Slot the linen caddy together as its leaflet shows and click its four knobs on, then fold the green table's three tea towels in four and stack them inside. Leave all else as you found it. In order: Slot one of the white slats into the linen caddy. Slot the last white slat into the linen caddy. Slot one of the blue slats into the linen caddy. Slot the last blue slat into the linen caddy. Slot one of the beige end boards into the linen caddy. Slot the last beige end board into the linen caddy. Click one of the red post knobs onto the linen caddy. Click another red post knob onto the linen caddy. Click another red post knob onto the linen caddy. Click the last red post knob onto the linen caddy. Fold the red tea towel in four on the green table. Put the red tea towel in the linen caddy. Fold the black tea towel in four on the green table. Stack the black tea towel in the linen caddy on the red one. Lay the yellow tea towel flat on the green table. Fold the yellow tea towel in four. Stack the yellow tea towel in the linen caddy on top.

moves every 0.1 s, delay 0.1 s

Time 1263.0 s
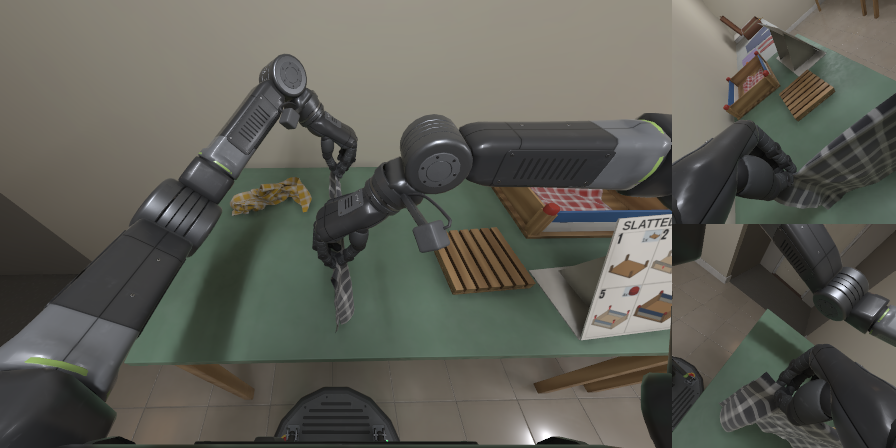C549 R500588306501600500400501501000t517546621i521559626m504556625r488552622l472553609e600537295 L500589369501600499400500499000t512460624i522452625m503451626r487453622l472451610e437570312 E500548

R525488498499499500500 L524486498
R528492498e523502480 L526491498
R527496498 L526495498e519487501
R524497499 L523497498e515487500
R518498499500500499500 L518497499e513488500
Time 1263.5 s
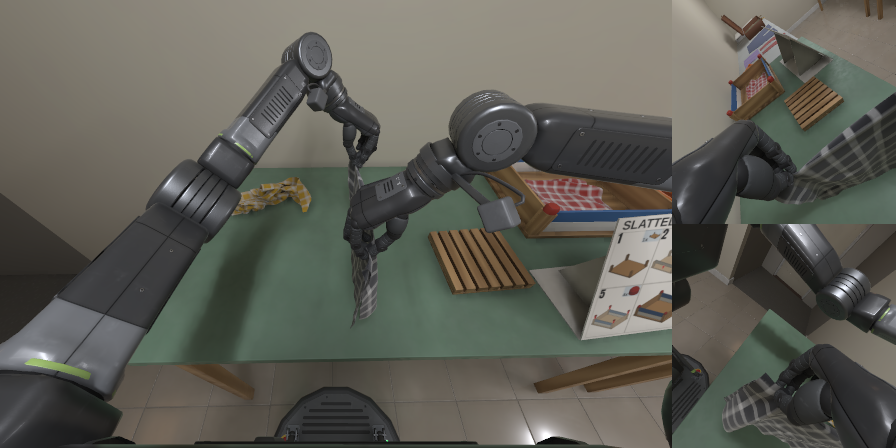C549 R511582305500600500400500501000t517546621i521559626m504556625r488552622l472553609e611537286 L511583369500600499400500498000t512460624i522452625m503451626r487453622l472451610e447562313 E500548

R512498499 L512498499e510491500
R506498499 L506498499e506494500
Le502497500
hold
hold
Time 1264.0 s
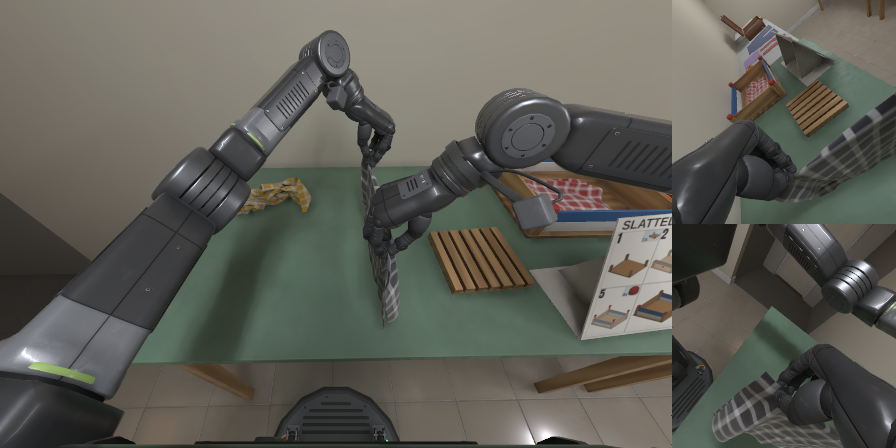C549 R519582305501600500400501501000t517546621i521559626m504556625r488552622l472553609e615539281 L519582369500600499400500498000t512460624i522452625m503451626r487453622l472451610e450558313 E500548

hold
hold
hold
hold
hold
